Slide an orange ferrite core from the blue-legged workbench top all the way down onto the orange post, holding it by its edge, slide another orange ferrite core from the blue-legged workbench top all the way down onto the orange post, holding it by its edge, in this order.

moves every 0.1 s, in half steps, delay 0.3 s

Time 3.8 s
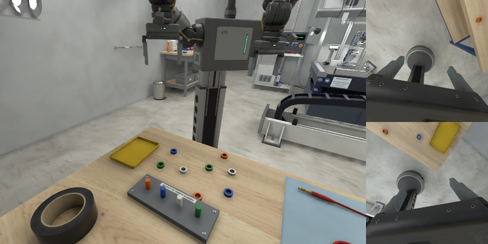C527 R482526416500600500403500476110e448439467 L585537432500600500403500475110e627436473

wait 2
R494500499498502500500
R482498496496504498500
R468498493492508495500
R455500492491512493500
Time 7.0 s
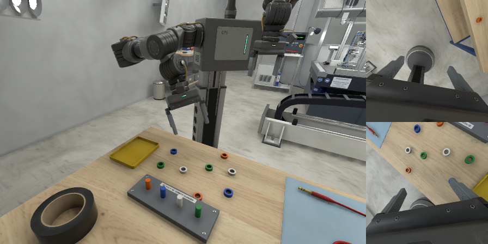C527 R512574381532589468409519464110e442520442 L585537431500600500403500475110e627437473

R548474480487486513500e545474468
R535480485489490509500e534478477
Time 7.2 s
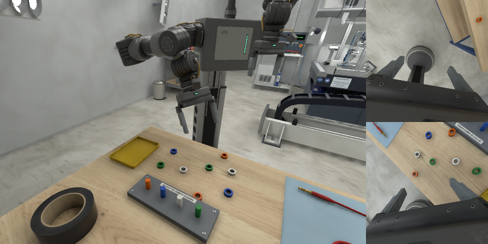C527 R521571378529589465411512457110e449517435 L584537431500600500403500475110e626436473

R523486492491494505500
hold
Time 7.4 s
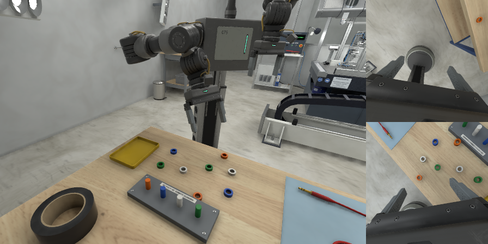C527 R526569376527589462413505451110e454514431 L585537431500600500403500475110e626436473

R504498500
R500500500
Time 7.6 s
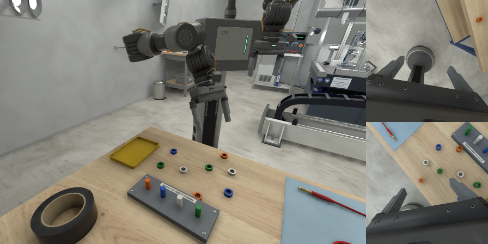C527 R529567374525588460414501448110e458512429 L585537431500600500403500475110e627437473

hold
hold
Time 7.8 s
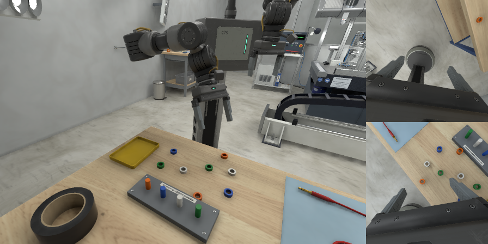C527 R530566374525588459415500448110e459512428 L585537431500600500403500475110e627437473

R508508499500500500460
R516520497500502500460e515502493
R533544493500504500460e529504487
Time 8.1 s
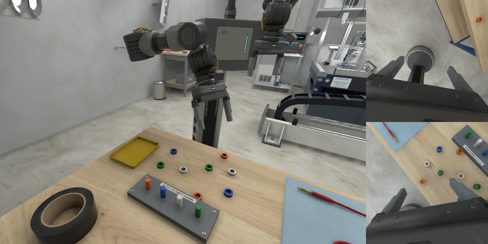C527 R530566374525588459415500448110e459512428 L584537431500600500403500475110e627437473

R543562490500506500460
R543580490500506500460
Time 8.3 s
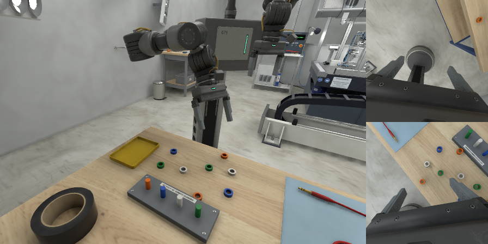C527 R530567374525588459415500448110e459512428 L585537431500600500403500475110e627437473

R535582491500506500467
R521570494
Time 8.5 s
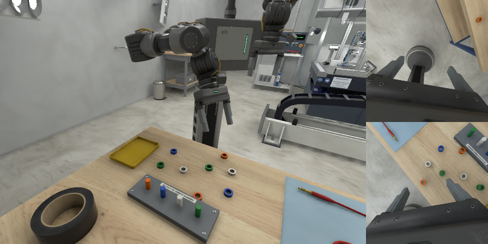C527 R533570373525588459414500449087e461512427 L584536432500600500403500475110e627436473

R510548497
R504528500
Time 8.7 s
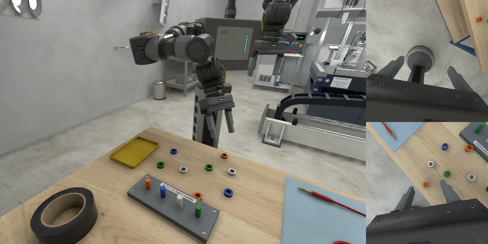C527 R537577372524588458413500451058e465515425 L585537431500600500403500475110e627436473

R502516502
hold
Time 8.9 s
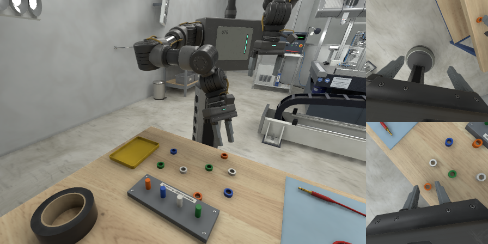C527 R540585371523588458412500452040e468520425 L585537431500600500403500475110e627436473

hold
hold
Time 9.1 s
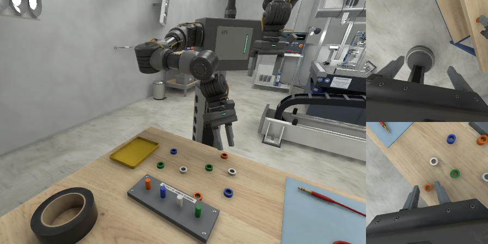C527 R540588371523588458412500452040e469522425 L584537431500600500403500475110e627436473

hold
hold
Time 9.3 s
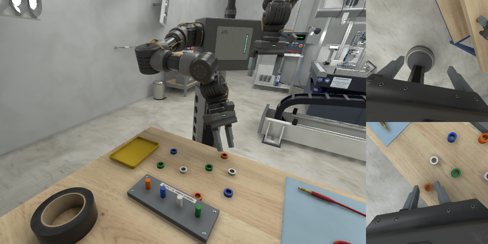C527 R540589372523588458412500452040e469522425 L585537431500600500403500475110e627436473

R500506500
R500514498
R500526498
R500532500
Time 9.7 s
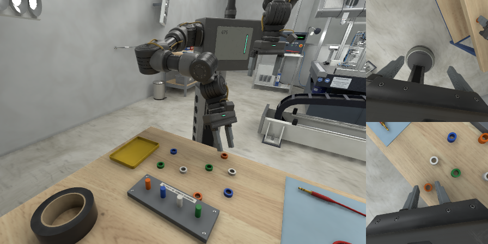C527 R540589372523588458412500452040e468522425 L584537431500600500403500475110e627436473

R500530502
R500522500
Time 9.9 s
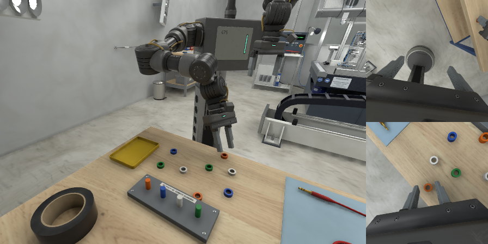C527 R540590371523588458412500452040e468523426 L585537432500600500403500475110e627436473

R500514500
hold
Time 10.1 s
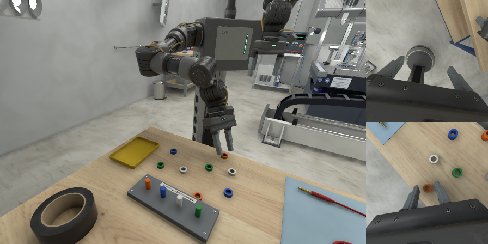C527 R540593371523588458412500452040e469525426 L585537431500600500403500475110e627436473

hold
R500500500
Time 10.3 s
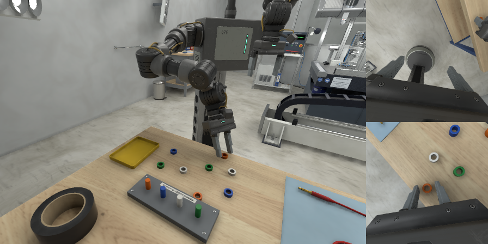C527 R540595371523588458412500452040e469526426 L584537431500600500403500475110e627436473

R500500500500500500475
hold
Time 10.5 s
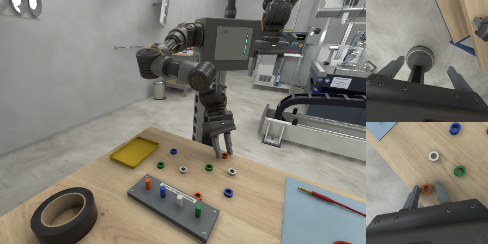C527 R540596371523588458412500452040e469527426 L585537431500600500403500475110e627436473

hold
hold
hold
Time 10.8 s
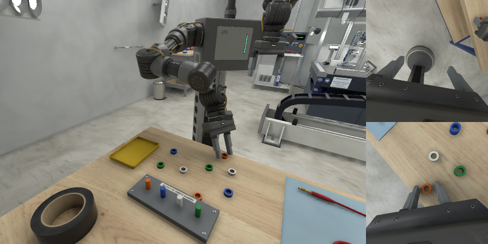C527 R540596371523588458412500452040e469527427 L585537431500600500403500475110e627436473

hold
hold
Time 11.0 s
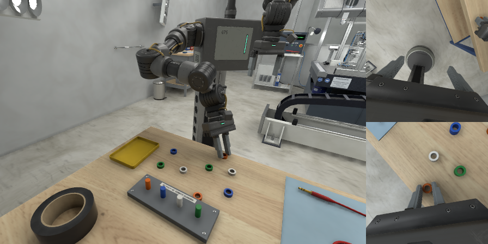C527 R540596371523588458412500452024e469527427 L585537431500600500403500475110e627436473

R502502500
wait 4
R500490502
R500476500
R494448495500502500500e497464492
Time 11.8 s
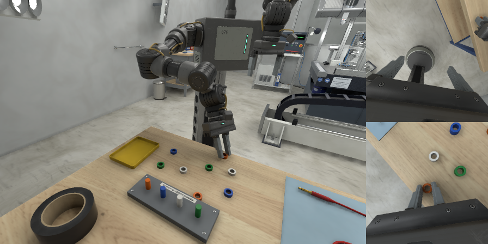C527 R540596371523588458412500452024e469527426 L584537432500600500403500475110e627436473

R485428491500504500500
R458422474500512500500
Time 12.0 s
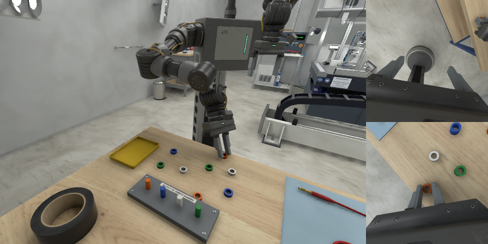C527 R540595371523588458412500452024e469527426 L585537431500600500403500475110e627436473

R430436456500520500500
R407460437500526500500
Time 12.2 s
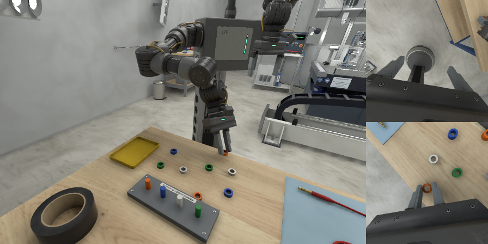C527 R540590371523588458412500453024e469524426 L585537431500600500403500475110e627436473

R396482430500530500500
R392496428500530500500 L500500500
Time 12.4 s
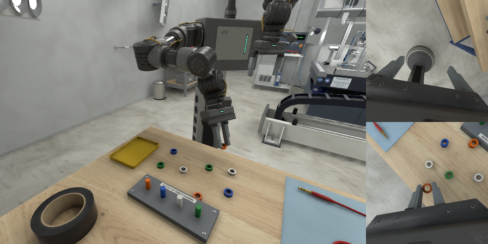C527 R535583368521588457410500456024e467519425 L585537432500600500403500475110e627436473

R390500428500532500500
R392498428500532502500e490484503
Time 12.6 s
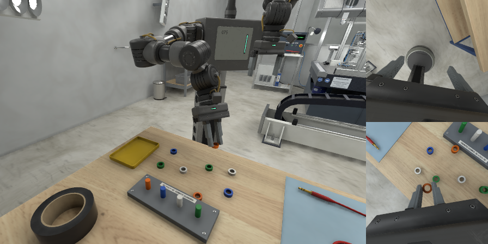C527 R526580362517588455407500464024e464516426 L585537432500600500403500475110e627436473

R392498428500532502500
R392498428498530502500
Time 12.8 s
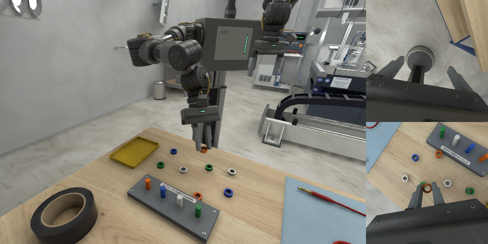C527 R516580355513588454403501474024e462516427 L584537431500600500403500475110e627436473

R394500432498530500500
R405500439498526500500
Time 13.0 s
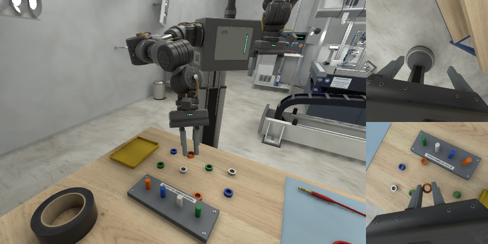C527 R506579349508588453401501484024e461515428 L585537432500600500403500475110e627436473

R420500449500522502500
R443500461500516502500
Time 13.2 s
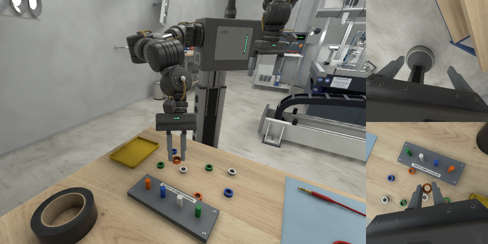C527 R495579342503588452400500494024e461513427 L585537432500600500403500475110e627436473

R462498474500512502500
R479498484
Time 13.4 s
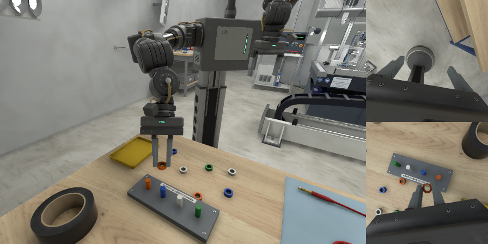C527 R486579336500588452400501502024e463513426 L584537431500600500403500475110e627436473

R489498491498504500500
hold
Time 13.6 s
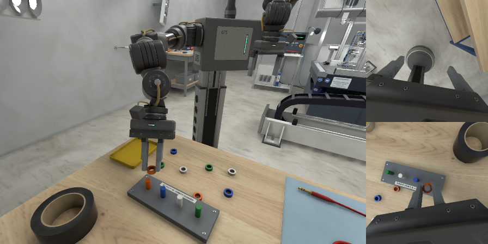C527 R481580333497588453400500508024e466512425 L585537431500600500403500475110e627436473

R498500500
hold
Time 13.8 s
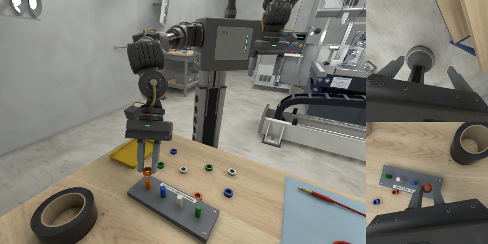C527 R479579332496588453400500509024e468512424 L585537431500600500403500475110e627436473

hold
hold
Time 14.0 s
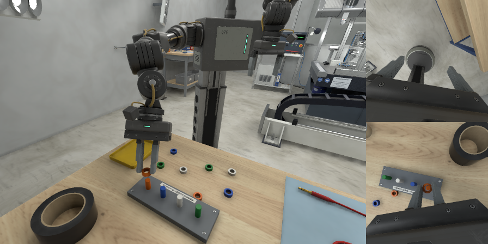C527 R479579331496588452401501510024e468512424 L585537432500600500403500475110e627436473

R502508502
R502514502
R502522502
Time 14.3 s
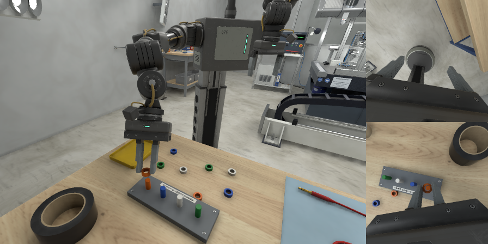C527 R478579331496588452401501510024e468512424 L585537432500600500403500475110e627436473

R502522500
R502522502
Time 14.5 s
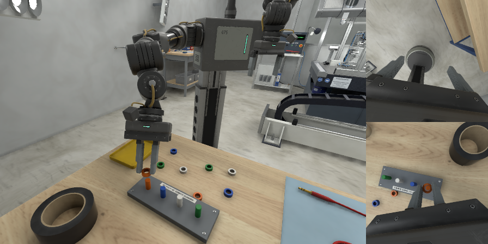C527 R479580331496588452401500510024e468512424 L585537432500600500403500475110e627436473

R500516502
R500514502
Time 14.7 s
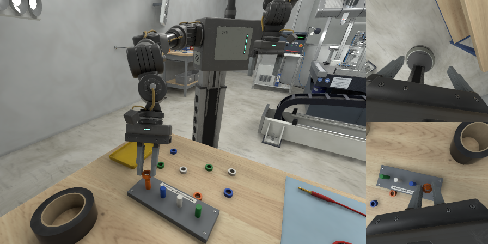C527 R479582332496588452401500510024e468513424 L585537432500600500403500475110e627436473

R500512500
R500510500
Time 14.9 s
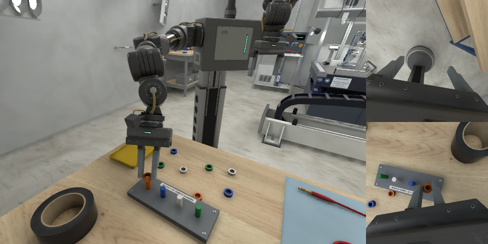C527 R479584332496588452400500510024e468514424 L585537431500600500403500475110e627436473

R500510502
hold
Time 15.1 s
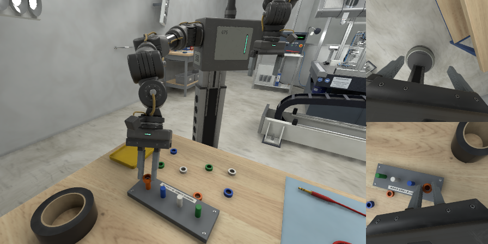C527 R479585332496588452401501510024e468515424 L585537432500600500403500475110e627436473

hold
R500500502
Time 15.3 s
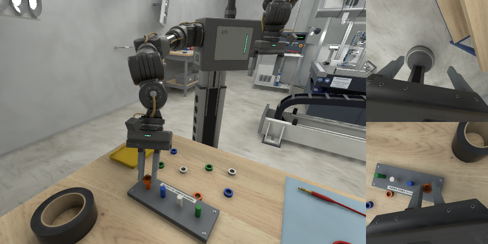C527 R479587332496588452400500510024e469516424 L585537432500600500403500475110e627436473

hold
hold
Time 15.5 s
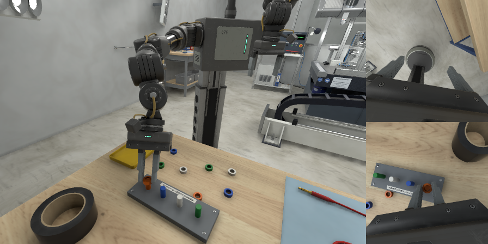C527 R479587332496588452400501510024e468516424 L585537431500600500403500475110e627436473

R500508502
R500518502
R500526502
R500528502
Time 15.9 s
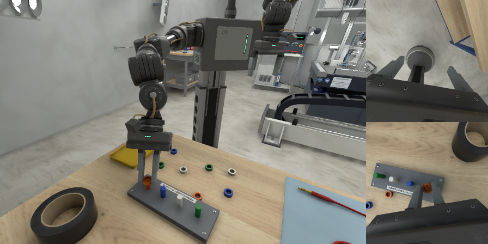C527 R479587332496588452400501510024e469516424 L585537431500600500403500475110e627436473

R500520502
R500514502
